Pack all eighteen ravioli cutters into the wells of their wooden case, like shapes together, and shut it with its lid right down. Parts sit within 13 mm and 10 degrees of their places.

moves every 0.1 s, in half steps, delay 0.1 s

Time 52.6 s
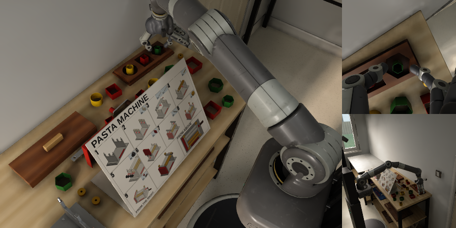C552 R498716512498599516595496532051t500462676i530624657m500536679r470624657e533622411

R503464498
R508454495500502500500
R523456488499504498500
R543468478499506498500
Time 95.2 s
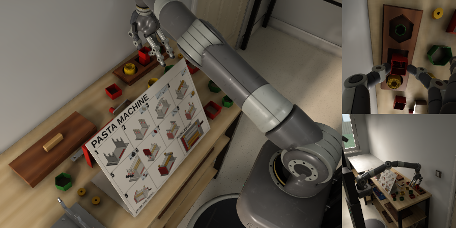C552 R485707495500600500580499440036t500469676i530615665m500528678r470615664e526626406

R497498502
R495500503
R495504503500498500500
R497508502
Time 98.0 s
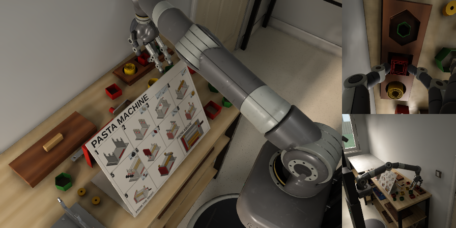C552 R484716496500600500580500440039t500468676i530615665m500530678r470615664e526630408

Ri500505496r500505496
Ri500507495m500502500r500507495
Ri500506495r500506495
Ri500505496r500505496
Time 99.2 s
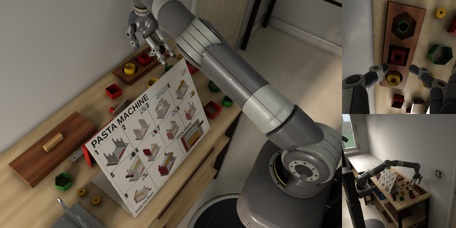C552 R483705492500600501585500447048t500463676i530624658m500534678r470624657e525623403

R482494457507468496500
R481496458507468496500
R477500460507468496500
R476500461507468496500
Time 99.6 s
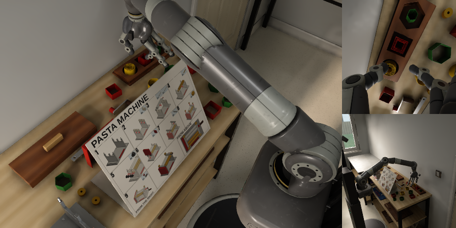C552 R479704483502600507595500469048t500463676i530625656m500534678r470624657e522614392

R476500461505466497500
R476500461506466499500
R476500461506468499500
R475500459506468499500
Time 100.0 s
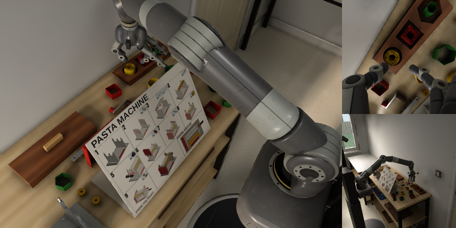C552 R474704475501599513600499494048t500463676i530625656m500534678r470624657e520608383

R474500462506468499500
R475500464507468500500
R474500462507468500500
R476502461507468500500
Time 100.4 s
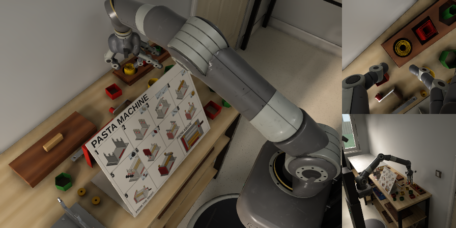C552 R468704466498598518598498520048t500463676i530625656m500534678r470624657e520603376

R477502463506468501500
R474502462506466501500
R476502465507468503500
R477506463507468503500
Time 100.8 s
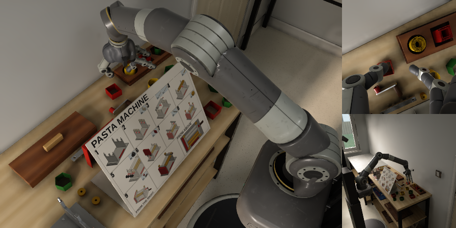C552 R462704458492597522590497544048t500463676i530625656m500534678r470624657e522598370

R480510468507472503500
R481516474505478504500
R486524481504484502500
R494530490501490502500
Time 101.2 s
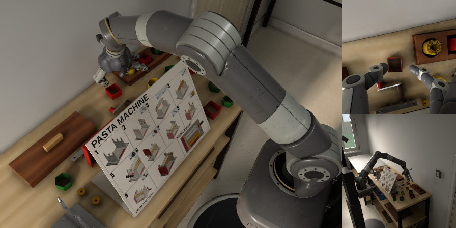C552 R457707451485596524578497562048t500463676i530625656m500534678r470624657e524595367

R497526495501496502500
hold
hold
hold
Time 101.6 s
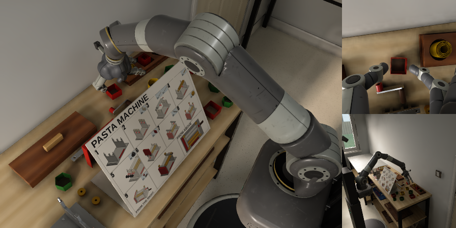C552 R456712449483596524575496566048t500463676i530625656m500534678r470624657e523596368

hold
R503510501t500495500m500505500
R504518500498498501500
R504522500
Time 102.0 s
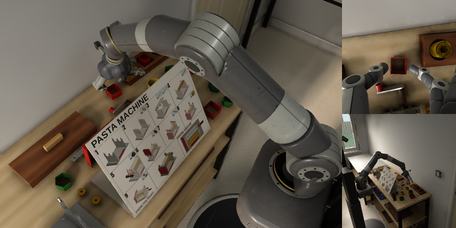C552 R456712449483596524575496566048t500463676i530625656m500534678r470624657e523596368

R501522502
R499520498m500501500
R499514498
R500508500
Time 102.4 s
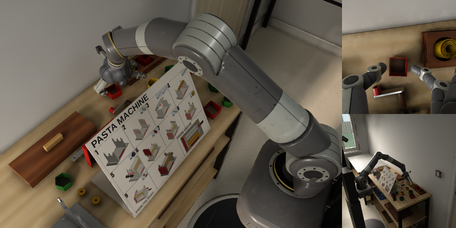C552 R457717449483596523575497567057t500459676i530625656m500539678r470624657e522597370

hold
hold
hold
Rt500505500m500496500
Rt500507500m500494500
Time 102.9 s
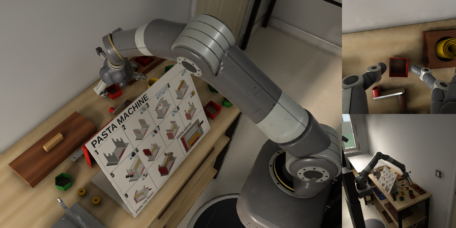C552 R457718449483596523575497567057t500458676i530625656m500539678r470624657e522598370

Rt500503499i500497502m500497499r500498502
Rt500503500i500499500m500497500r500501500
Rt500505500m500495500
Rm500496500
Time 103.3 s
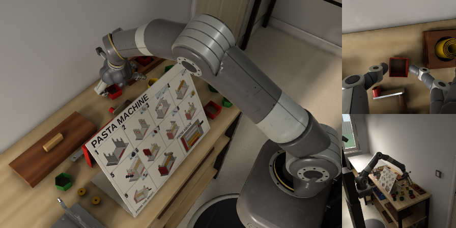C552 R457718449483596523575497567048t500463676i530623658m500534678r470624657e522598370

Rt500505500m500496500
Rt500502499
R500496500t500501499i500499502r500498501
R500484500t500502499i500498502m500496499r500497502
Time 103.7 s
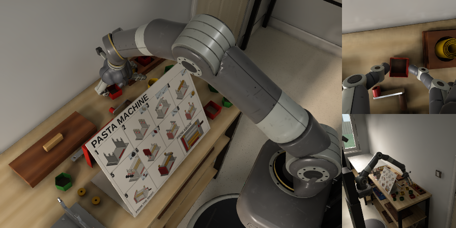C552 R457718449483596523575497567042t500466676i530624657m500532678r470624658e522598370

R500468500i500496504r500497502
R503450501i500493506
R503440505i500494505r500503497
R511448517
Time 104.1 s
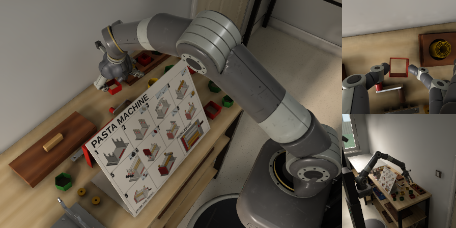C552 R457710450482596524575497567042t500466676i530620661m500532678r470615665e524595368

R520462532500498500500
R533476553500496500500
R541484569500494500500
R548490581500494500500
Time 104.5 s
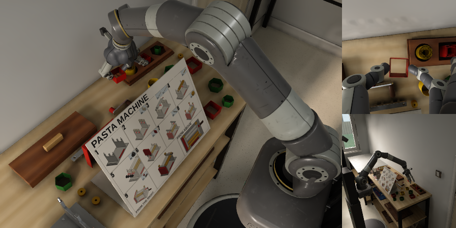C552 R462702458482596523573497568042t500466676i530617664m500532678r470614666e528591371

R551492586500494500500
R555494588500494500500
R555494588500494500500
R550496584500494500500
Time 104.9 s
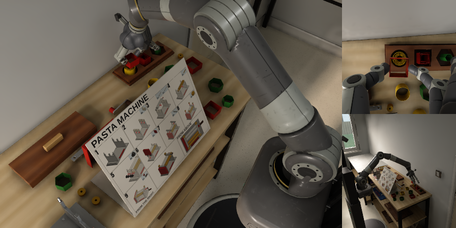C552 R474700478481596522570497572042t500466676i530617664m500532678r470614666e533593384

R546500577500494500500
R537508559
R526518542501498502500
R513526525
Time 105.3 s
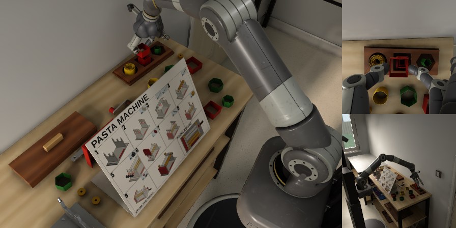C552 R483701493481596521567497574042t500466676i530617664m500532678r470614666e537597395

R506530510
R502518503
hold
R502500499
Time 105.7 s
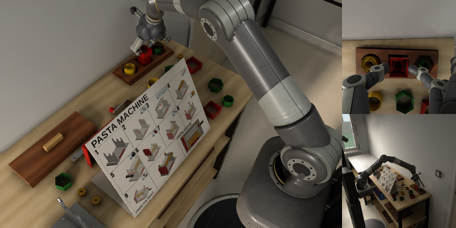C552 R484706495480596522567497574042t500466676i530617664m500532678r470614666e537600399

hold
hold
R499504498501498497500
R500508496501496497500
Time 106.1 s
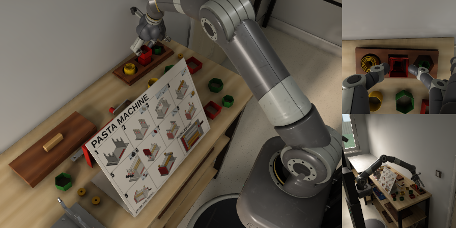C552 R485706495480596522567497574042t500466676i530617664m500532678r470614666e537600399

R500510496
R502510499
R501512502
R498516501
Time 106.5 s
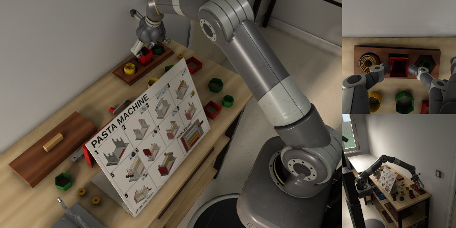C552 R485709495481596522565496575042t500466676i530617664m500532678r470614666e537600399

R500518500
R500520500
R500522500
R500522500
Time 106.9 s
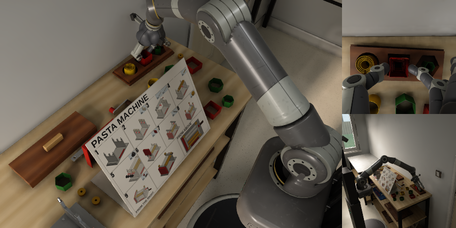C552 R484713495481596522565496576042t500466676i530617664m500532678r470614666e536602400

R500516500
R500508500
hold
hold
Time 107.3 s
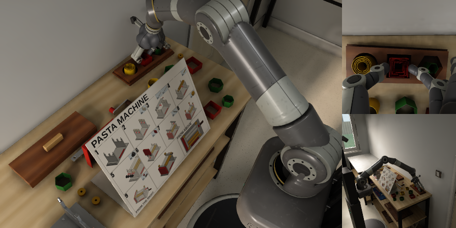C552 R484716495481596522565496576042t500466676i530617664m500532678r470614666e536604401

hold
Rt500501500m500498500r500503498
Rt500501500m500499500r500501500
R500498500t500498500m500502500
Rt500497500m500503500
Rt500495500m500504500r500498501
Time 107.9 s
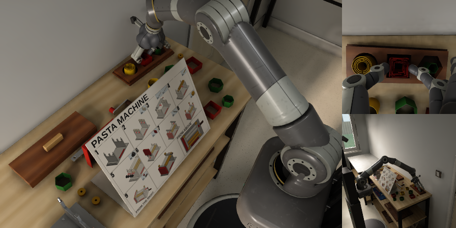C552 R484716495481596522565496576044t500465676i530617664m500533678r470614666e536604401

Rt500492500i500502498m500508500r500502499
Rt500491500i500505496m500508500r500507495
Ri500506495m500507500r500509493
Ri500506495r500507494
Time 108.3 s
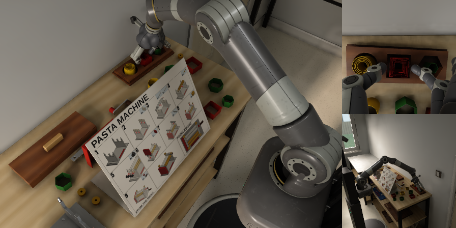C552 R484716495481596522565496576059t500458676i530619661m500540678r470618663e536604401

hold
R502492499r500503497
R502478499i500502499r500503497
R503464498r500504497
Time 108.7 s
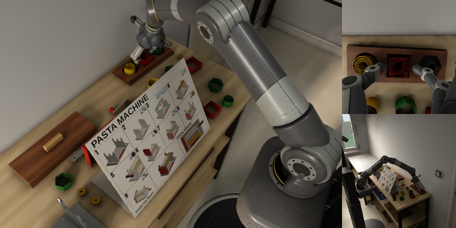C552 R485715495481596522565496575064t500455676i530624658m500543678r470621660e536603401

R507454493499496498500r500505496
R519454486498488497500r500503497
R536466478496480498500
R549480469495474496500
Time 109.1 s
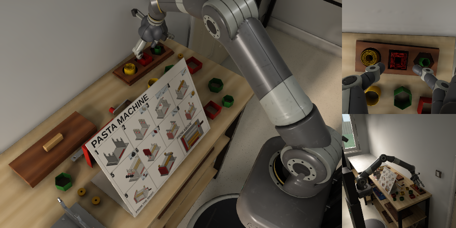C552 R488705492481596520560496580064t500455676i530625657m500543678r470624658e539598398

R559488463496470493500r500503497
R559490459497466495500
R561492458497464495500
R563494458496466493500
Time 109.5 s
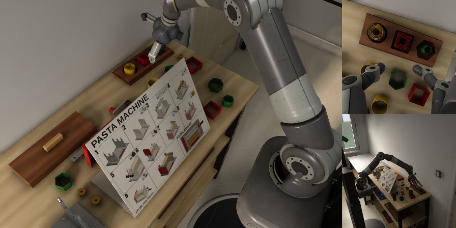C552 R500703484480597513539496592064t500455676i530625657m500543678r470622659e548588396

R563496458496466493500
R563496458497466495500
R563496458497466495500
R561496458499466494500
